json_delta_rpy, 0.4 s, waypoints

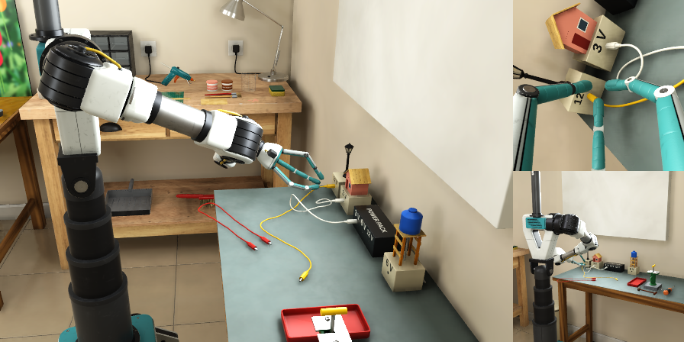R 686 29 56, 79 -43 -44, -38 21 -90, 21, tips 0 -17 199, 15 9 199, -15 9 200. Camera 106 -1204 703, 27 87 -41, 96 -29 1

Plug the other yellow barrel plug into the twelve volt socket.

{"arm": {"position": {"x": -48.0, "y": -83.6, "z": 20.4}, "rotation": {"roll": 5.5, "pitch": 10.2, "yaw": -26.1}, "thumb": {"thumb_x": 0.0, "thumb_y": 0.1, "thumb_z": 0.0}, "index": {"index_x": 0.3, "index_y": -0.1, "index_z": -0.2}, "middle": {"middle_x": 0.3, "middle_y": 0.5, "middle_z": 0.2}}}
